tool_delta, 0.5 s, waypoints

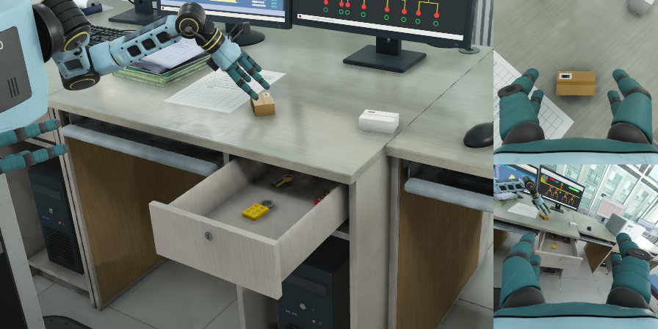R -351 443 970, 72 7 69, 67 -36 -65, 112, tips 19 -66 131, 19 66 131, -19 66 131, -19 -66 131. L -25 629 1649, 64 77 9, 14 0 -99, 105, tips 19 60 131, 19 -61 131, -19 -61 131, -19 61 131. Camera 841, -3 46 89, 100 7 0

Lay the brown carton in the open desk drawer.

R500500500 L489501551500500500468t500490501i500514501m500514501r500485501
